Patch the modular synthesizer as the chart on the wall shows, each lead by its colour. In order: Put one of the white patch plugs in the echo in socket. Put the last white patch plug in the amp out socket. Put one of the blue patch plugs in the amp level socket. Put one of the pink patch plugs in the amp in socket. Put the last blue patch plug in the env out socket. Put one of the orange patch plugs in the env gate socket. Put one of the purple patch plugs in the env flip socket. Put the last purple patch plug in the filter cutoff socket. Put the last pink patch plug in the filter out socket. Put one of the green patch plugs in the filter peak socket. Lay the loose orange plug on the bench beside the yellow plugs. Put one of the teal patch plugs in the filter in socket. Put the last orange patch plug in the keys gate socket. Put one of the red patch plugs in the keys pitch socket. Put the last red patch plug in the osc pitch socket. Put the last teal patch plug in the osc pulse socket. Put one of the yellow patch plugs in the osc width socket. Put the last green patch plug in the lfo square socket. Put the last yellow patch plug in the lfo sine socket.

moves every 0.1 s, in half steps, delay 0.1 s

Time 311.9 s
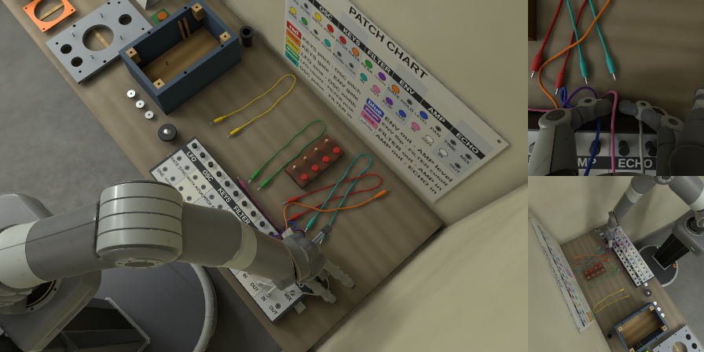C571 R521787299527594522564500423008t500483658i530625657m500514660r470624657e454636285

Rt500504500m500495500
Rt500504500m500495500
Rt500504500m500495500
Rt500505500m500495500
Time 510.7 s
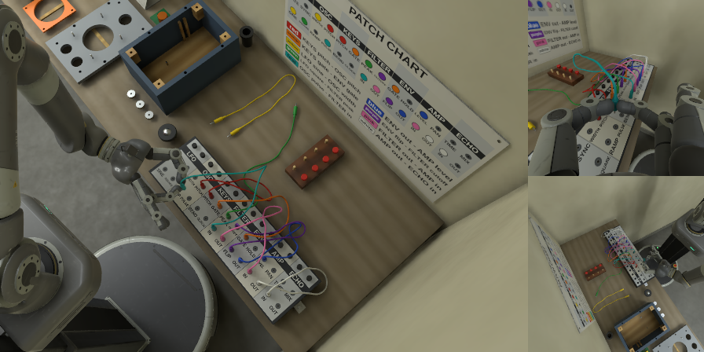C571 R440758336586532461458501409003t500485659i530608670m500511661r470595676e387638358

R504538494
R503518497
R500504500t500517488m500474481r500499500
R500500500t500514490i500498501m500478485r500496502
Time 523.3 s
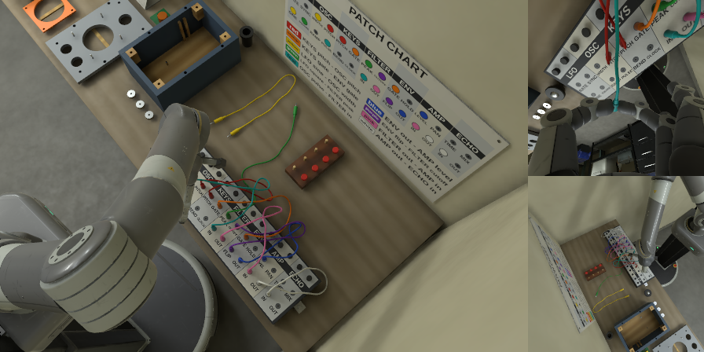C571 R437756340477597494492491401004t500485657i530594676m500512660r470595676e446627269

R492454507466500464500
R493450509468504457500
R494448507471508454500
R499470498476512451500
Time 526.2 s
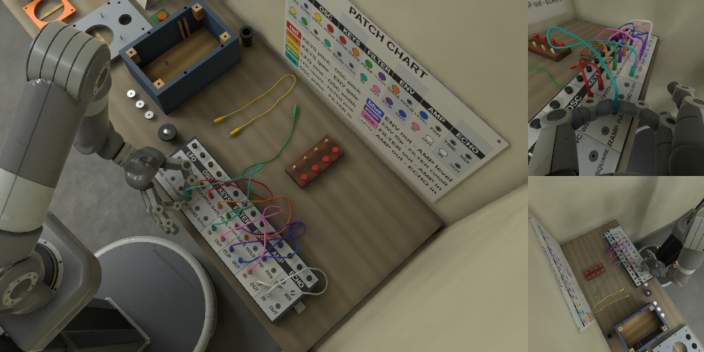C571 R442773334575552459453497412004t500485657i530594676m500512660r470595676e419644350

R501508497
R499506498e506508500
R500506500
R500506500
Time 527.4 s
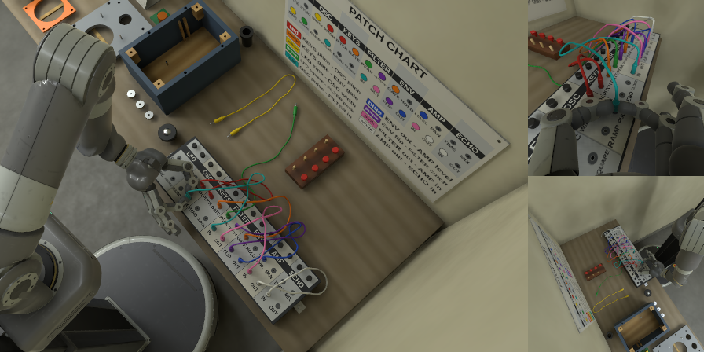C571 R443776334575552459454497411003t500485657i530594676m500512659r470595676e420646351

hold
R500500500
hold
hold
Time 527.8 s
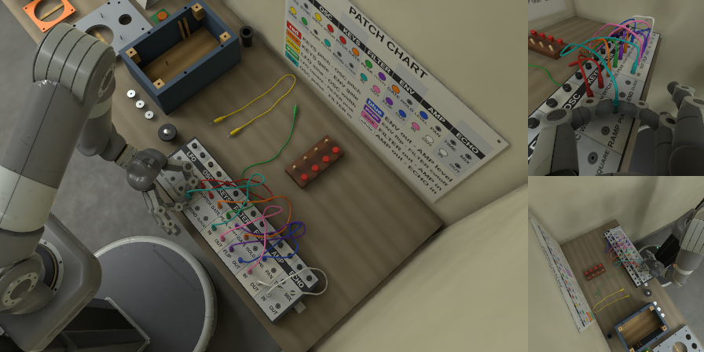C571 R442775334575552459454497411003t500485657i530594676m500512659r470595676e420646351

hold
hold
R500500500
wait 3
Rt500511494m500481488
Rt500503499m500495498
Rt500499500m500501500
Rt500498500m500502500
Rt500497500m500502500
hold
Rt500498500i500504498m500502500r500504498
hold
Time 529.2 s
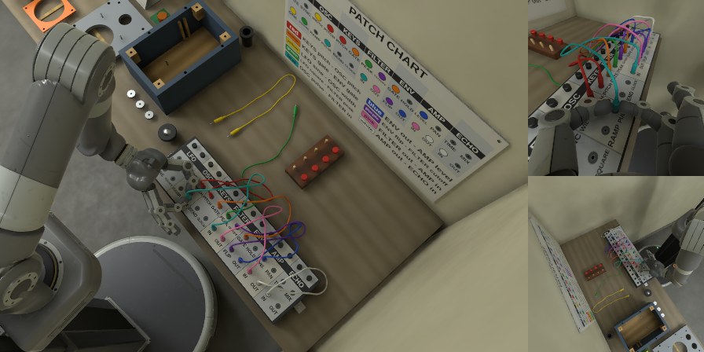C571 R442775334575552459454497411009t500482658i530594676m500515660r470595676e420646351

hold
R499496498502498499500i500514493r500513493
R499492498504494499500i500519490r500516491
R501486497504492499500i500516490r500516490
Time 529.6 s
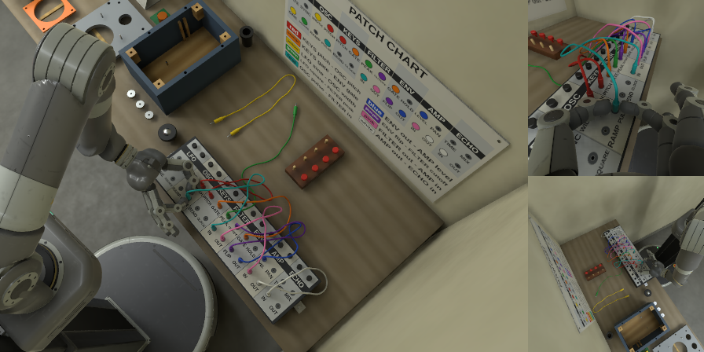C571 R442775334575552460454498411012t500481658i530601673m500516660r470601673e420646351

R503480497504492499500i500512491r500513491
R501482497504492499500i500508494r500509493
R501488497r500506495
R500494500501498497500i500503497r500504497
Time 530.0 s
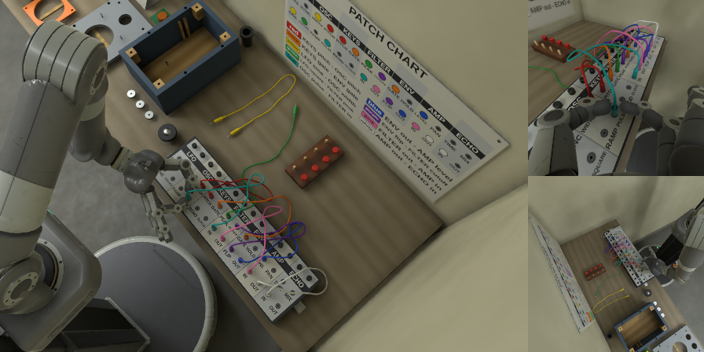C571 R443772333578552466460501409012t500481658i530620661m500516660r470620661e418642349

Ri500502498
R500500500r500502498
Ri500502498
Rt500505500m500495500
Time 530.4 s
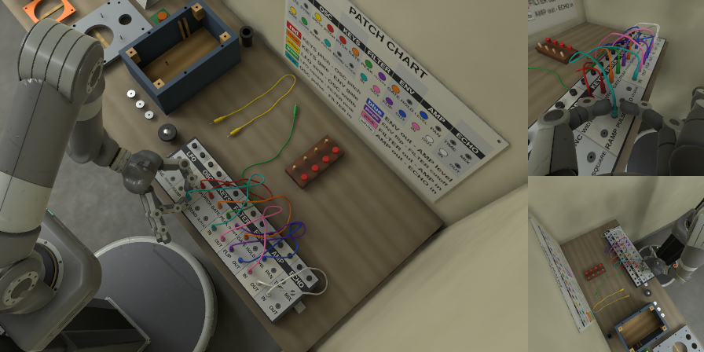C571 R443771333579551467460502408012t500481658i530623658m500516660r470624658e417641349

hold
Rm500495500
Rt500499500m500495500
Rt500500499m500499499
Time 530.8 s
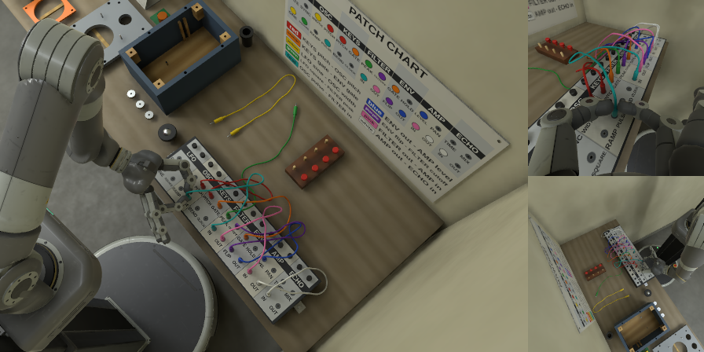C571 R443771333579551467460502408004t500485658i530624657m500512660r470624657e417641349

Rt500508496i500496504m500488493r500496504
Rt500515491i500494505m500478485r500493506
Rt500518489i500493506m500474481r500493506
Ri500492506m500474481r500492506
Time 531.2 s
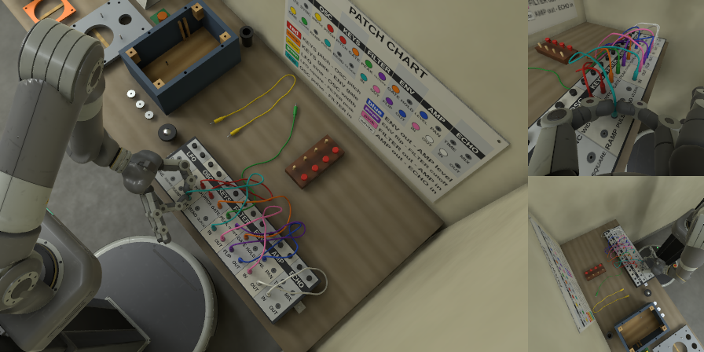C571 R443771333579551467460502408000t500486657i530622660m500509659r470621660e417641349

R500504500i500492506r500492506
R500508500i500492506r500492506
R498512501i500492505r500492505
R498516501i500492505r500492505
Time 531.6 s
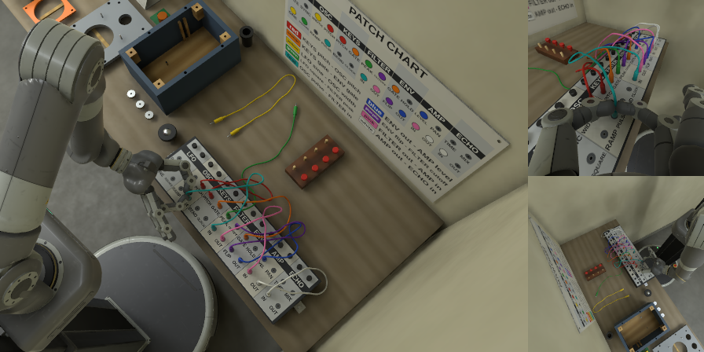C571 R443771333579551467460502408000t500487656i530612667m500509659r470612667e417642350

R500520500i500492505r500492505
R497516499i500492505r500492504e510516504
R497518499i500493504r500495503e510518504
R497520499499500503500e504518509
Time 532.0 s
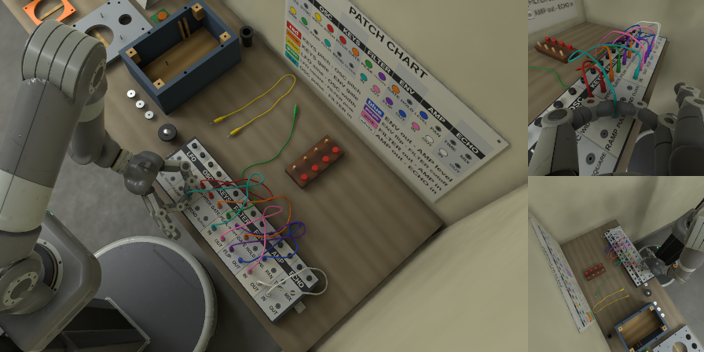C571 R443772333579551467461502408000t500487656i530602673m500509658r470602673e418643350

R497520499m500474483r500497501
R497518499i500498500r500498500
R496510500
R496504500i500498501r500497501
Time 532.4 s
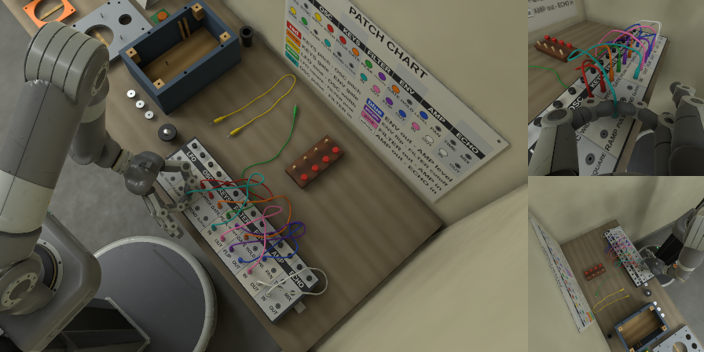C571 R443773333579552467461501408000t500487656i530597675m500509658r470597675e419643350

hold
R497506499
hold
hold
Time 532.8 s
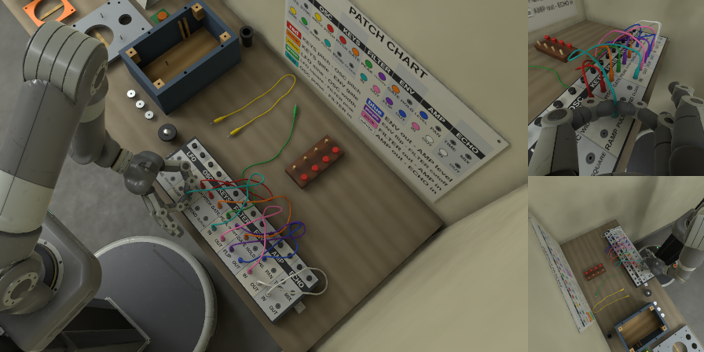C571 R443772333579552467461501408000t500487656i530596676m500509658r470595676e418642350

R500500500
hold
hold
hold
R500500500
